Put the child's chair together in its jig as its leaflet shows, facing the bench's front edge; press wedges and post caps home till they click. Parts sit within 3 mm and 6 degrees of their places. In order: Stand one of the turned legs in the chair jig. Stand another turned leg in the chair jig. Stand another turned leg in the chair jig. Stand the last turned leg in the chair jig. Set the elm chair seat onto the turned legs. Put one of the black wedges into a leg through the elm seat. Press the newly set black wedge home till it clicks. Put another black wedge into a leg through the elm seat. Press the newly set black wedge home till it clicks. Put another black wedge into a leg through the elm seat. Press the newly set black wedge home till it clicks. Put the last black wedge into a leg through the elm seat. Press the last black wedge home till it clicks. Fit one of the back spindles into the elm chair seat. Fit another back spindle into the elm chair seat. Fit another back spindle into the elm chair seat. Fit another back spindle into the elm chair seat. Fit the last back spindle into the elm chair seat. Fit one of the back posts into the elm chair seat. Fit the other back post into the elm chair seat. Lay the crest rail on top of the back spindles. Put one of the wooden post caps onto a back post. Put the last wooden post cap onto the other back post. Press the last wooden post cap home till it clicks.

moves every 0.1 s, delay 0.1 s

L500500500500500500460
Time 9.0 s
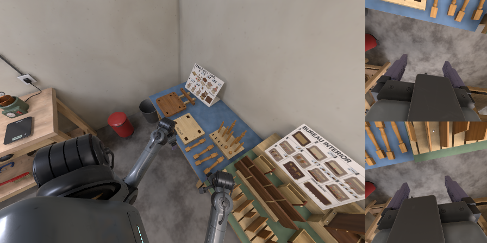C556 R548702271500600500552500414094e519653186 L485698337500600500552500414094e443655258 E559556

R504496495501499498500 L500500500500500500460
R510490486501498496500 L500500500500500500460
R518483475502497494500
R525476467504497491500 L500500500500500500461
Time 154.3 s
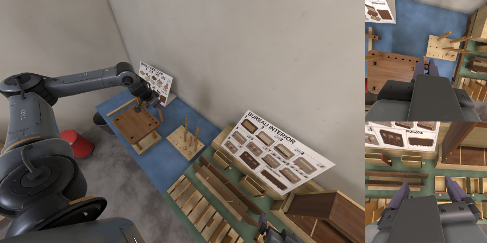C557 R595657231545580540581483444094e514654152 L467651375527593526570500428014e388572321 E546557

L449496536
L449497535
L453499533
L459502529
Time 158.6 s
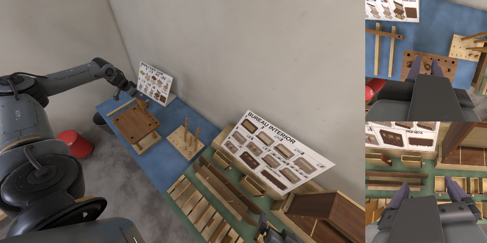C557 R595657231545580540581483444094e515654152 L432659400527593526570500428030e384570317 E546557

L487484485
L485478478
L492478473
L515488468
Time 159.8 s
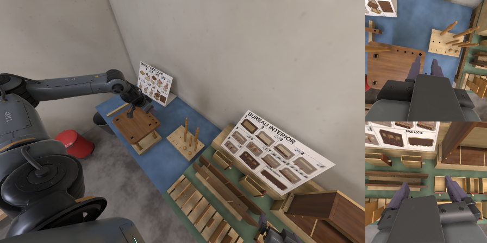C557 R595657231545580540581483444094e515654152 L464656366527593527570500429030e382568316 E546557

L547533483
L545537487
L544541489e540528520
L543543491
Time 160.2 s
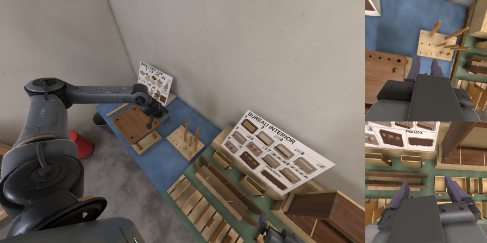C557 R595657231545580540581482444094e515654152 L485671358527593526570500429030e397581327 E546557

L542542493
L537542494
L532540498
L523537502
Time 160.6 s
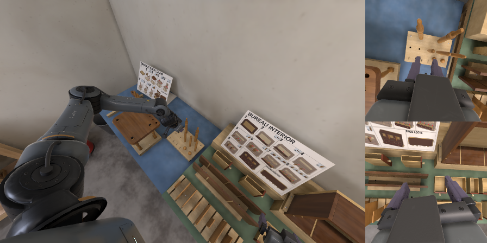C557 R595657231545580539581482444094e515654151 L503690355527593526570500429030e416594332 E546557

L514533506e522516500
L508526507
L506518507
L502510504
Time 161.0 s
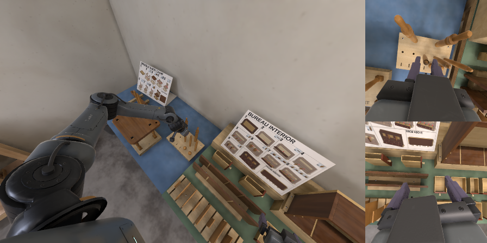C557 R595656231545580540581483444094e515654152 L511704357527593526570500428030e426602332 E546557

L500503501
hold
hold
L500500500
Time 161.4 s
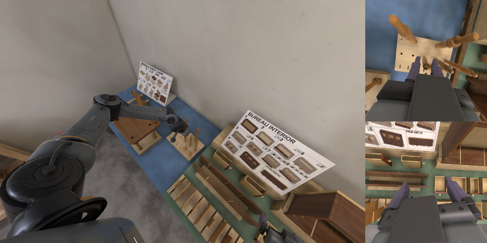C557 R595656231545580540581483444094e515654152 L511707358527593526570500428030e428604332 E546557

hold
hold
L500500500500500500470
hold
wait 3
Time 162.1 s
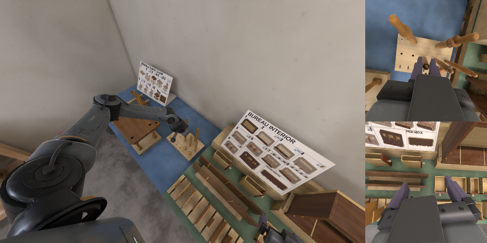C557 R595656231545580540581483444094e515654152 L511707357527593526570500428015e428604332 E546557

hold
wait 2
L500486500
L498470500
L492455499
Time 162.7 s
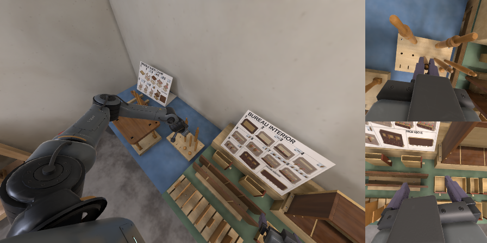C557 R595656231545580540581483444094e515654152 L511704357527593526570500428014e427603332 E546557

L485446496
L481442494e473469502
L480440493
L479440494
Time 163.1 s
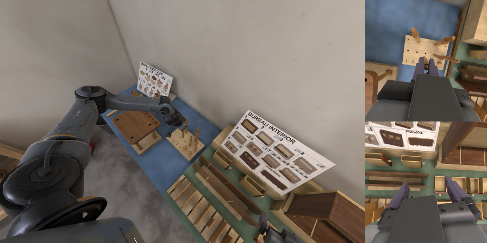C557 R595657231545580540581483444094e514654152 L506682356527592527570500428014e417592333 E546557

L476442496
L468449505
L459460516
L452476527
